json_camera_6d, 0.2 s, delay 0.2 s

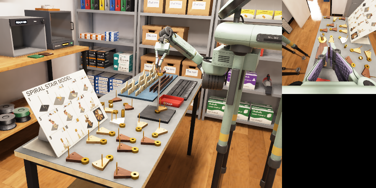R 100 -173 1421, -23 84 -49, -96 -12 24, 3. Base. Camera 604, 4 -94 -34
{"arm": {"position": [0.100, -0.173, 1.421], "rotation": [-0.141, -0.528, -0.837, -0.963, -0.124, 0.240], "gripper": 0.003}, "base": [0.000, 0.000, 0.000]}

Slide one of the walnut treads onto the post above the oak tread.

{"arm": {"position": [0.097, -0.101, 1.448], "rotation": [-0.140, -0.522, -0.842, -0.962, -0.129, 0.239], "gripper": 0.000}, "base": [0.000, 0.000, 0.000]}
